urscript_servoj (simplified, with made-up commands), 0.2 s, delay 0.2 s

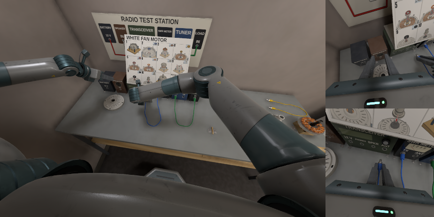R joints 81 -13 -113 79 -132 72 104, 628 218 46, 58 5 -82, 8 -100 0, 15. L joints 107 77 -121 114 -120 40 42, 649 457 200, 65 -11 -75, -18 -98 0, 37. Torso joints 748. Base. Camera 128 15 663, 58 9 -81, 15 -99 0
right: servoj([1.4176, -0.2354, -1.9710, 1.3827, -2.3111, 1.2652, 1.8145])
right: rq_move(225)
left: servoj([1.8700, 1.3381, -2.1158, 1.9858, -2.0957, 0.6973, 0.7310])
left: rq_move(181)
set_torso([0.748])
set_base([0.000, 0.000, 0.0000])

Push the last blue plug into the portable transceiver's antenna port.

right: servoj([1.4136, -0.2525, -1.9538, 1.3030, -2.2894, 1.2847, 1.8176])
right: rq_move(255)
